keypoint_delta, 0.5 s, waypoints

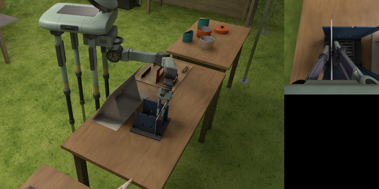R 147 1063 1227, -19 87 -45, -92 0 39, 12. Base. Camera 1183, 2 60 80, 100 -3 0

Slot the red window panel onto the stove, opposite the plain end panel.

R500469502522499492480499508 B500500500
